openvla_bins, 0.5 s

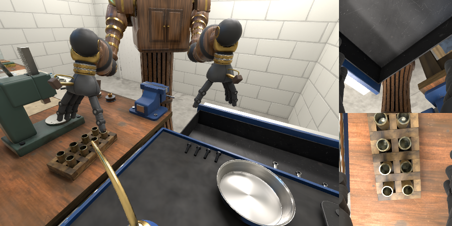R -274 24 489, -15 96 23, -93 -22 30, 126, tips 0 -76 146, 23 74 146, 0 73 147, -23 74 146. L 170 -42 583, -3 86 51, -96 11 -25, 126, tips 0 76 145, 23 -74 147, 0 -74 147, -23 -74 147. Camera 1299, 3 -86 -51

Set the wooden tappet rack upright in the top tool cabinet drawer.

126 165 150 130 126 127 212 128 146 132 128 117 130 128 118 130 128 118 130 128 128 128 128 128 128 255 128 128 128 128 128 128 128 128 128 128 128 128
